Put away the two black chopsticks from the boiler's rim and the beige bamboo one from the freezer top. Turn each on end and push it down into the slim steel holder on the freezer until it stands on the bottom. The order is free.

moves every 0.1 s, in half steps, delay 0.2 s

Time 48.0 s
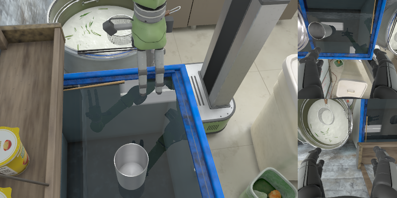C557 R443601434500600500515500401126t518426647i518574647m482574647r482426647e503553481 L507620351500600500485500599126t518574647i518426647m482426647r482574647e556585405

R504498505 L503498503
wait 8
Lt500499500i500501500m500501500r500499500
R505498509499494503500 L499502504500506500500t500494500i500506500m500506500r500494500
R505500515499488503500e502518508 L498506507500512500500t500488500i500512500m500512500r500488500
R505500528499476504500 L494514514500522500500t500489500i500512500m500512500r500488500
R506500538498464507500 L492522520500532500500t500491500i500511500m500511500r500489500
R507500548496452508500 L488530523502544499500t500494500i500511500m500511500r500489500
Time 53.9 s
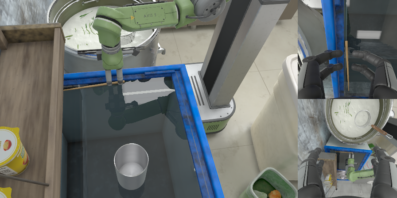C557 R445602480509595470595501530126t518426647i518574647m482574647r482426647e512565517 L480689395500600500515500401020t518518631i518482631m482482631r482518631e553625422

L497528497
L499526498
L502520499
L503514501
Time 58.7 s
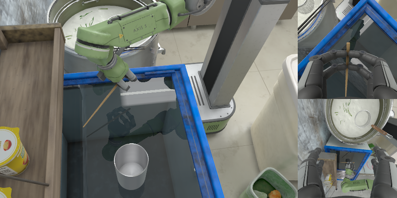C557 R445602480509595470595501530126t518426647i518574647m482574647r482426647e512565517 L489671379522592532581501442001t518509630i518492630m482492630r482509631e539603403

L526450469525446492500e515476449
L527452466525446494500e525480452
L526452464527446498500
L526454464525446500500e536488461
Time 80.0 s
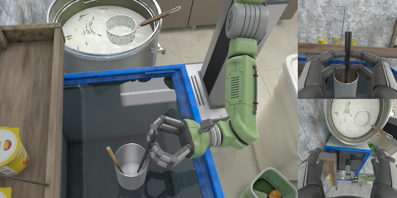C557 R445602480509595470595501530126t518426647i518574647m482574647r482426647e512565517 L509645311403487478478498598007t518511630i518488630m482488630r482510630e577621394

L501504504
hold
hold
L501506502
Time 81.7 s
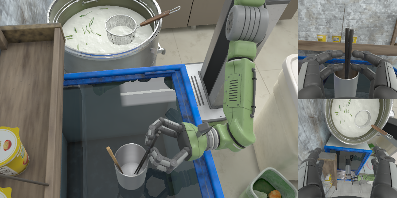C557 R445602480509595470595501530126t518426647i518574647m482574647r482426647e512565517 L508649311403488478478497598024t518520631i518481630m482481630r482519631e577621392

hold
hold
L503498503
L510498505
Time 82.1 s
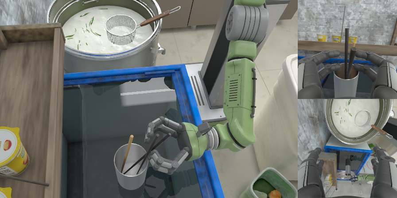C557 R445602480509595470595501530126t518426647i518574647m482574647r482426647e512565517 L508649310403488478478497598032t518524630i518476631m482477631r482524631e577621392

L519500507
L530500509
L537498511
L544486511502500493500
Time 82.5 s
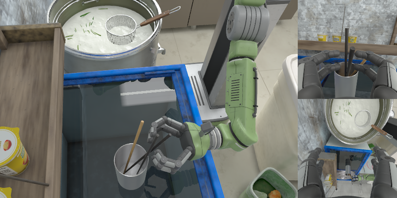C557 R445602480509595470595501530126t518426647i518574647m482574647r482426647e512565517 L511649311403488478478497598032t518524630i518476631m482476631r482524631e578621393

L546472512501500485500
L542460512504500480500
L533454510506500479500
L521462506503500484500
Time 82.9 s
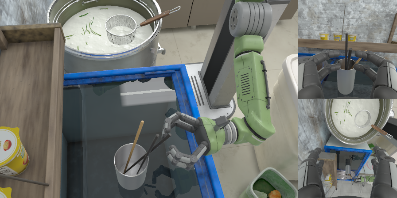C557 R445602480509595470595501530126t518426647i518574647m482574647r482426647e512565517 L520646313403496478478498597032t518524630i518476631m482476631r482524631e581621399

L512476505501502489500
L505488503501502496500
hold
hold
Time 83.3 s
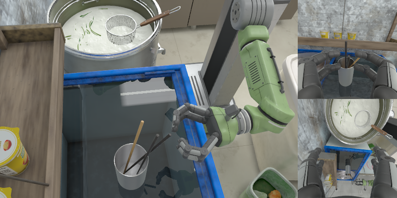C557 R445602480509595470595501530126t518426647i518574647m482574647r482426647e512565517 L524639314403507478478498598032t518524630i518476631m482476631r482524631e582619403

hold
L503486503499500498500t500496500i500503500m500503500r500497500
L503476503499500496500t500493500i500505500m500505500r500495500
L501470504499500496500i500505500m500505500r500495500
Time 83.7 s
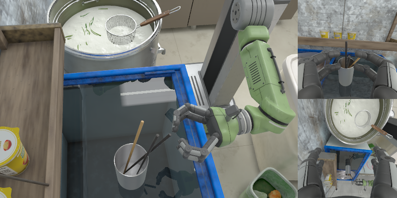C557 R445602480509595470595501530126t518426647i518574647m482574647r482426647e512565517 L524639314403507478478498598032t518524630i518476631m482476631r482524631e582619403

L497468505500500494500t500497500i500505500m500505500r500495500
L487470504499500492500t500499500i500505500m500505500r500495500
L480476504499500492500t500499500i500505500m500505500r500495500
L484488503t500498500i500505500m500505500r500495500
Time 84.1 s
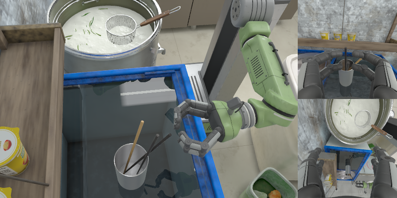C557 R445602480509595470595501530126t518426647i518574647m482574647r482426647e512565517 L523633314403511478478499597019t518517630i518482631m482482631r482518631e582618405

L492500502t500497500i500505500m500505500r500495500
L496506501t500496500i500505500m500505500r500495500
L498508501t500496500i500505500m500505500r500495500
L498508501t500496500i500505500m500505500r500495500
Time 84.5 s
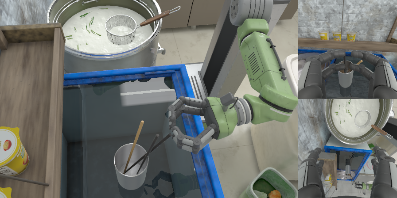C557 R445602480509595470595501530126t518426647i518574647m482574647r482426647e512565517 L520632315403514478478500597012t518515630i518487631m482487631r482513631e581617405

L499506503t500496500i500505500m500505500r500495500
L497506503t500496500i500505500m500504500r500495500
L496508501t500496500i500503500r500499499
Lt500496500m500503500
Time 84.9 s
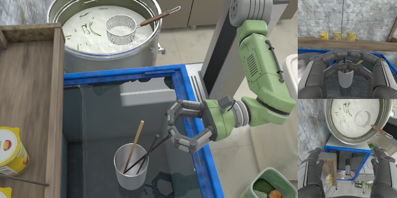C557 R445602480509595470595501530126t518426647i518574647m482574647r482426647e512565517 L519633314403514478478500598000t518510631i518494631m482493631r482508632e581618405

Lt500500499i500502499m500502499r500497498
Lt500499498i500504497m500503498r500494497
hold
hold
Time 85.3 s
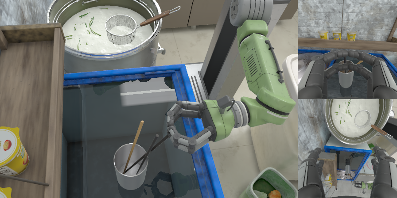C557 R446602480509595470595501530126t518426647i518574647m482574647r482426647e511565517 L519634314403514478478500597000t518508631i518495631m482494630r482508631e581618404

L504498505
L508490506500500500500
L509484508494502496500
L508482512489506491500
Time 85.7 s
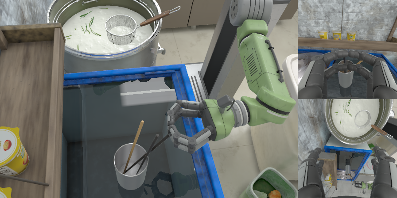C557 R445602480509595470595501530126t518426647i518574647m482574647r482426647e511565517 L519633314403514478478500598000t518508630i518495630m482494630r482506631e581618405

L502486520483508487500
L497490524477510482500
L494494527474512479500
L493496525472514478500t500499499r500497498
